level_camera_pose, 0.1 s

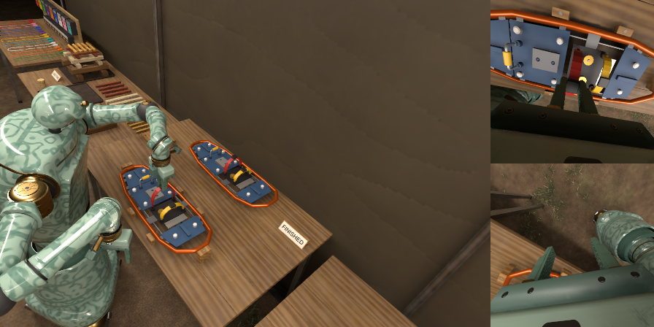R -299 877 560, 0 100 0, -100 0 -1, 66. L -222 860 884, -1 100 1, 66 1 -75, 21. Base. Camera 1829, 8 62 78, 99 -12 0
R425719390500600500400500499066 L445715471499600501566501425021 B500500500

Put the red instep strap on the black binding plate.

L444717471499600502566502425000
